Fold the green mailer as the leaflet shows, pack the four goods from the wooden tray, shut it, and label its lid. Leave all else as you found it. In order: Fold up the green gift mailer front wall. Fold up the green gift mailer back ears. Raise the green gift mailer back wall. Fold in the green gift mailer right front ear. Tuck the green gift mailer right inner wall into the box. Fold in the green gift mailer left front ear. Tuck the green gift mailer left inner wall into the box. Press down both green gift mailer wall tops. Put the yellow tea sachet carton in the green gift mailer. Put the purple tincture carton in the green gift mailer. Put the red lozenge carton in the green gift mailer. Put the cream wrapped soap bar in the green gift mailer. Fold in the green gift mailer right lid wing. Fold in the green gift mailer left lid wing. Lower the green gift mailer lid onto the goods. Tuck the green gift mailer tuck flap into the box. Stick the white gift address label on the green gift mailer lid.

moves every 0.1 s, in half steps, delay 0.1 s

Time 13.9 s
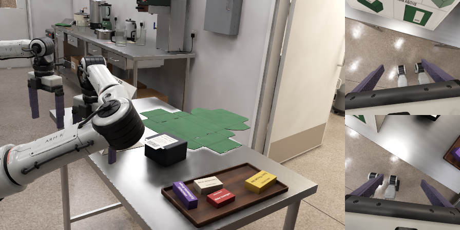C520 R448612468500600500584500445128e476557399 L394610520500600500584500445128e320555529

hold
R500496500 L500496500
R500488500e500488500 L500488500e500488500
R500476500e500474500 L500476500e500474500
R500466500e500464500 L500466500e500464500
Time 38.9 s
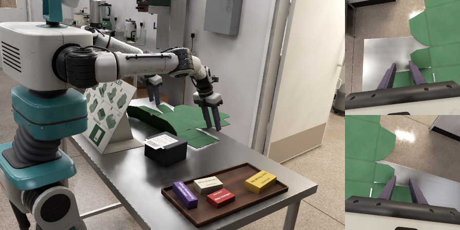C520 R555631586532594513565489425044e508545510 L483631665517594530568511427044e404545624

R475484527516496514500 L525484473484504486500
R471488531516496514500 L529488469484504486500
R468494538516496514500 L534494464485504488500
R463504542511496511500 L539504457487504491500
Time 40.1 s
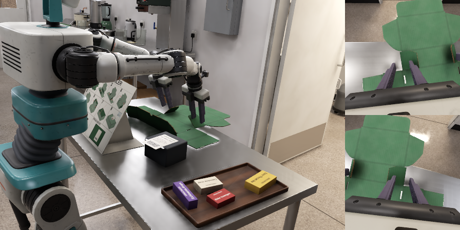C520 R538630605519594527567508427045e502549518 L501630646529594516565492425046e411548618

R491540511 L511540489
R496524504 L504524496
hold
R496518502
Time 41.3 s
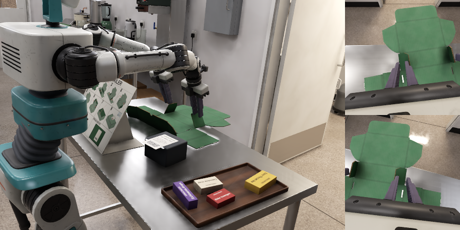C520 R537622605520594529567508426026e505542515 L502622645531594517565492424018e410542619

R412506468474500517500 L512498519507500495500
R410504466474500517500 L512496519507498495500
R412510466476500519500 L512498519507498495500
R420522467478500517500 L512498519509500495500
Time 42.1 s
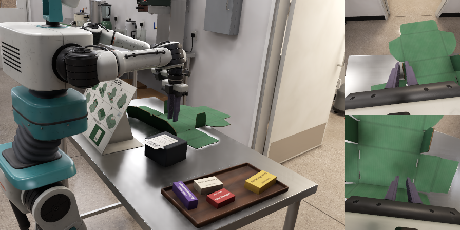C520 R507630593500600500566500425026e500544521 L507618653538589527565495424018e410541619

hold
L500500500
hold
R500502500500500500540 L500506500500500500497
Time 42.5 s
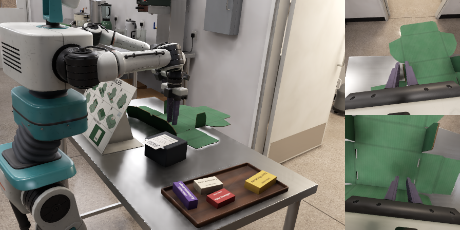C520 R507632593500600500566500425026e500544521 L507618654538588527565495424018e410541619

R500512500500500500540 L504530500498498502500
R500522498500500500540 L506556499
R500524498500500500540 L506558499498500502500
R500520500500500500540 L502544502
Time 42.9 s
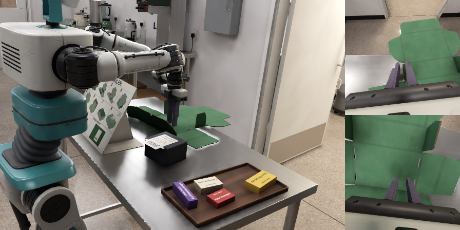C520 R507634593500600500566500425026e499545521 L508625654537589527566495425018e412546617

R500514500500500500540 L500522500502500500497
R500510500500500500540
R502510500500500500540 L500498502500500500497
R500512500500500500540 L500500500
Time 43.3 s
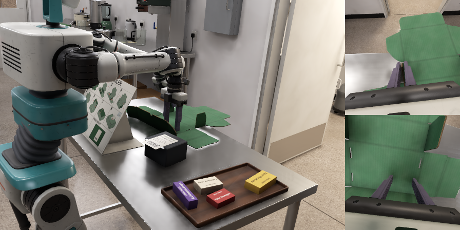C520 R507638593500600500566500425066e499547522 L508631654537589527566496425012e414550615

R500516500500500500540 L500502500500500500497
R498520500500500500540 L500500500
R494530503500500500526
R496538500
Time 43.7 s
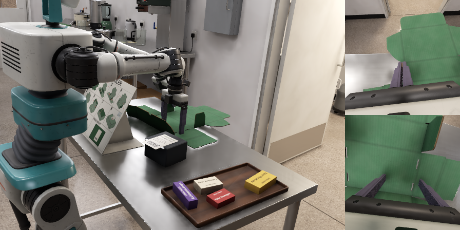C520 R507639593500600501566501425122e499548522 L508630654537589528565496424003e414550615

R500538496
L504502496
L497494490502498502497
L486486481507498505500
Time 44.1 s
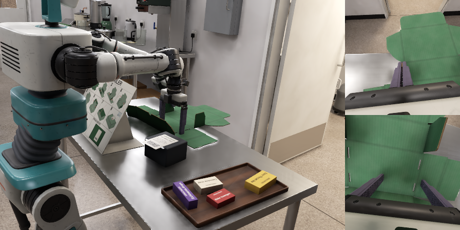C520 R507639593500600500566500425127e499549522 L508630654537589528565496424003e414550616

L475478471
R502538496 L465474460498498500507
L456470449
L453472441494502503500
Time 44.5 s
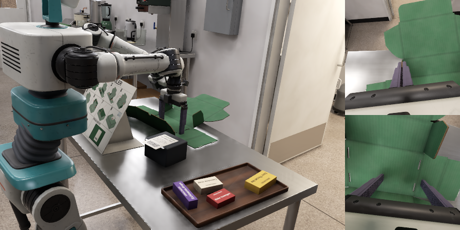C520 R506639593500600500568500426127e499549522 L502627650536587534567501426003e409541620

L453482439
L455496443496504500500e462476520
L460508448e464490520
L465518454498504500500e474498515
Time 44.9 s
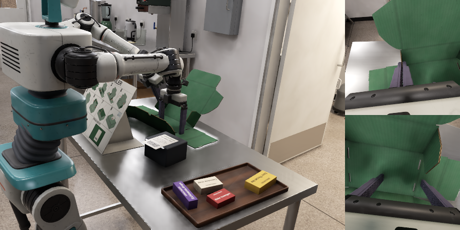C520 R506639593500600500568500427127e499549523 L491623640536587534567501426004e400532625

L473526461498504500500e483502510
L480534468
L487540477e497524506
L494546487e497538508
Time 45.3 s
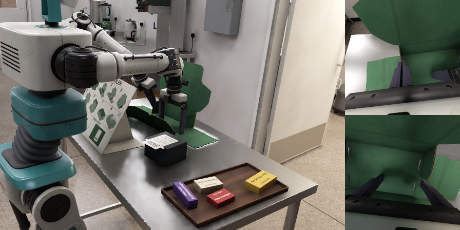C520 R506639593500600500568500427127e498549523 L484627634538586535567501426004e396532627

L503552494496502502507e501542506
L508560499e506540501
L508562501e512532497
L508554503
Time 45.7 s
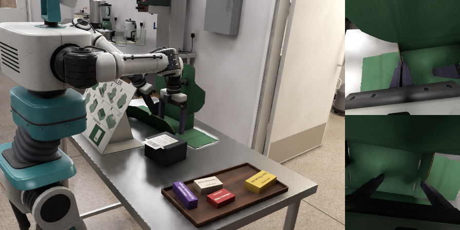C520 R506639593500600501568500426127e498549523 L484634632538586535568500426005e396539628

L506540501
hold
hold
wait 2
R504488496498504502460 L504530502494502505490
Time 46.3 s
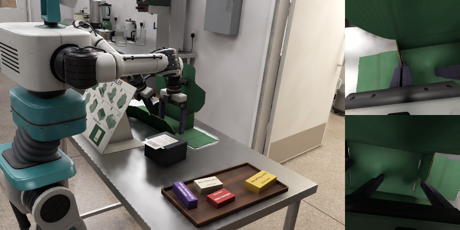C520 R506639593501600501567500426127e498549523 L484637633537586535567501426004e398541627

R504436496498504502460 L504530502491502509500
R502392498500502502460 L502532502491502511500
R496392482496502504460 L502530500491502509500
R490436443490500515460 L500532500491502509500
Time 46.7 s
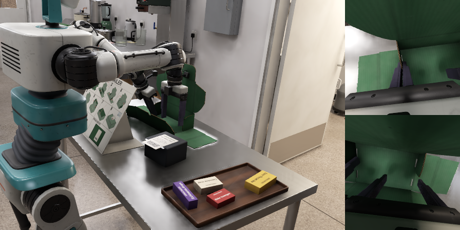C520 R506626592500600500566500425094e501541520 L485637633534589531567500426003e398541627

R481482404485500526460e541478437 L500532500489502513500
R475508384481500530461e544494427 L500532500488502515500
R472518380479500531500 L498532498487502513500
R476538392481500528500
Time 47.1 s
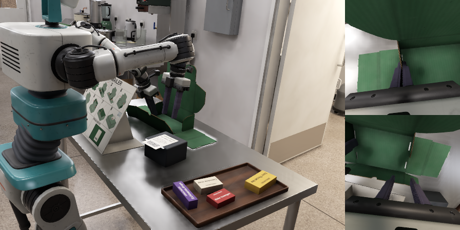C520 R502617574485598491566503425046e508535507 L485638633530592527567500426003e400542626

R482560411485500524500
R488590449490500515500
R502604484496500504500
R531568492506500495500
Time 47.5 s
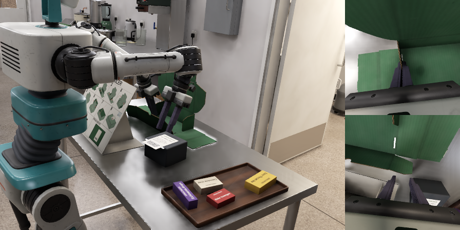C520 R497629555469593482565507424046e514543497 L485638633529592526567500426002e400542626

R559518489511500487500
R572490500514502484500e510474467
R572484518514502484500
R565482537514502482500
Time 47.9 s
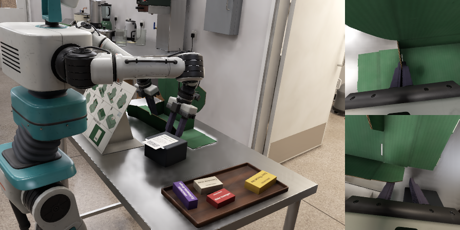C520 R505637553475596487565507425046e515545492 L485638633529592526567500426002e400542626

R550484555514500482500
R534484569514500484500
R516486575514502484500
R496490575511502489500
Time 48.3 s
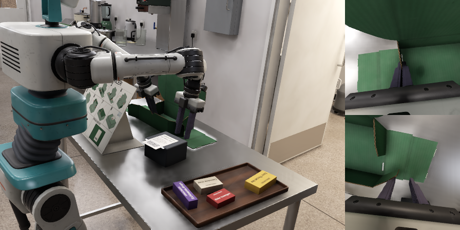C520 R518632563489599499566507425046e515542494 L485638633529592526567500426002e400542626

R480494571507500493500
R463500561504500496500
R451506548502500498500
R441512531
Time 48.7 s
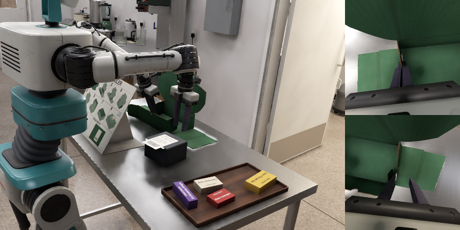C520 R515630576495600505566507425046e511542503 L485638633529592526567500426002e400542626

R443510512
R493480495e503478490
R546444483
R571434468502500500500
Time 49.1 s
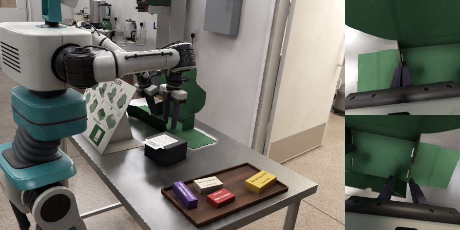C520 R505629581496600505566506425046e510540506 L485638633529592526567500426002e400542626

R573444455504500496500
R583472448505500491500
R593498447509500489500
R599512447509502487500e516496430
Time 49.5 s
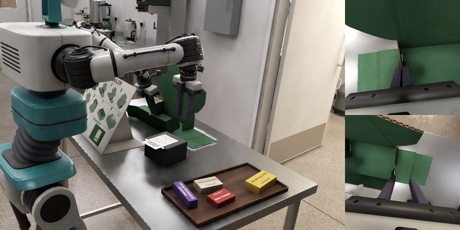C520 R521617571500600509566507425046e514534493 L485638633529592526567500426002e400542626

R597518447508502485500e513502436
R586534446506502483500e512514442
R576556445502504484500e509522455
R559572451498506486500e505524471
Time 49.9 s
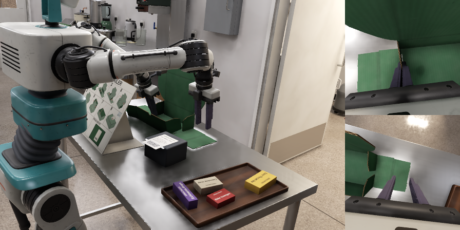C520 R541621559511598515566504425046e517536478 L485638633529592526567500426002e400542626

R544574459497508488500e502522484
R525548475e501514490
R509516495500502496500
R502504502
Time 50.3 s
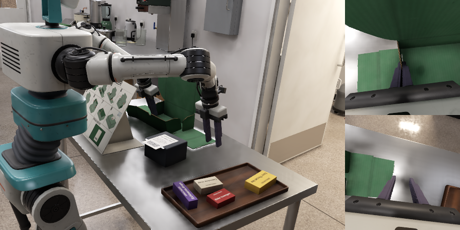C520 R550634549520597514563498422046e518540474 L485638633529592526567500426002e400542626

hold
hold
hold
R503504506
R505506507
